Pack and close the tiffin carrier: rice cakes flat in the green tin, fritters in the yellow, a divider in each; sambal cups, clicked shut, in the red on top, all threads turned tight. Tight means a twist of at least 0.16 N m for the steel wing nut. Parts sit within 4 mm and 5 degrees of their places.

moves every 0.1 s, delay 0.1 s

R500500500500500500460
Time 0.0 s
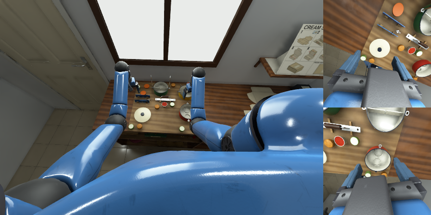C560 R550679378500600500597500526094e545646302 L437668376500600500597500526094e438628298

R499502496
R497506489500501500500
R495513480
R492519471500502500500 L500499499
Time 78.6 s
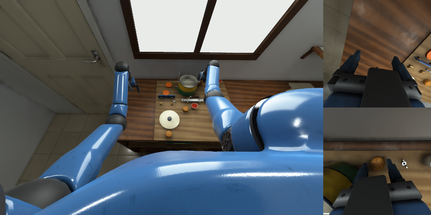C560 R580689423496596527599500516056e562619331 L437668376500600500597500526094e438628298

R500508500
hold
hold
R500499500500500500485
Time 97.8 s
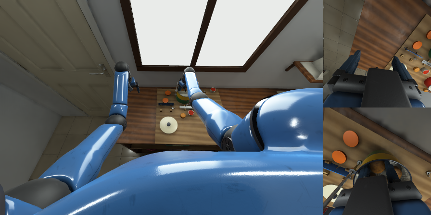C560 R539701414492599511581500559045e544625329 L437668376500600500597500526094e438628298

R500477498
R500479492500499500500
R500483484499498500500
R500485474499496499500
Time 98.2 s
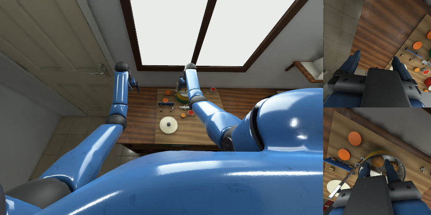C560 R539692411492599511580500560045e544630324 L437668376500600500597500526094e438628298

R500485464498494498511
R500486454497492498500
R500488449498491498500
R501496447497491498500
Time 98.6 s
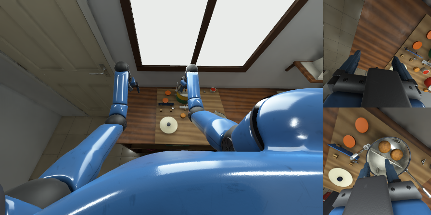C560 R540685395493599508574499568053e543642308 L437668376500600500597500526094e438628298

R501506447497491498500
R501519450497490498500
R502530455497490498500
R502535460497491497500
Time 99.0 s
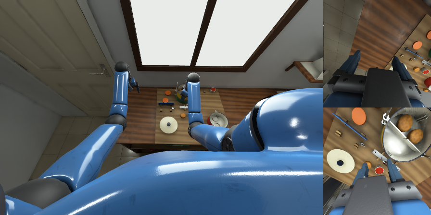C560 R540690373496600504563500577056e543651290 L437668376500600500597500526094e438628298

R502536464498492497500
R502533470498493498500
R502527476499495499500
R501519483499496499500
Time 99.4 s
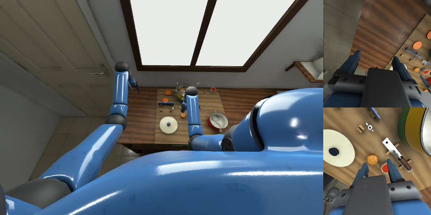C560 R541705358499600501554500584056e543654277 L437668376500600500597500526094e438628298

R501512488
R500505494
R500501498500499500500
hold
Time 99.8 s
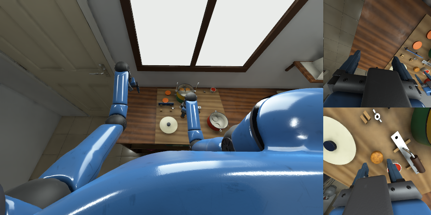C560 R542709354500600500552500586056e543655274 L437668376500600500597500526094e438628298

R500500500500500500500
R500501500
R500507500
R500514500
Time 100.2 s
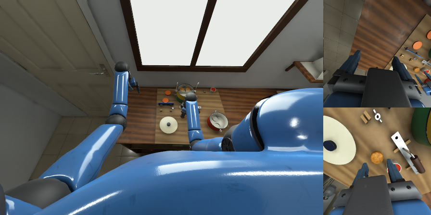C560 R542710354500600500551500586056e543655274 L437668376500600500597500526094e438628298

R500519500
R500521500
R500519500
R500515500
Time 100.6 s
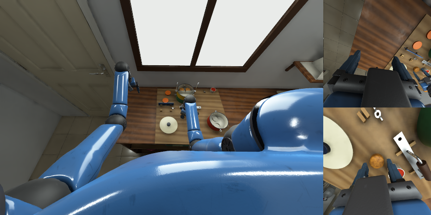C560 R542719354500600500551500586056e543655274 L437668376500600500597500526094e438628298

R500508500
hold
hold
R500499499500500500485
hold
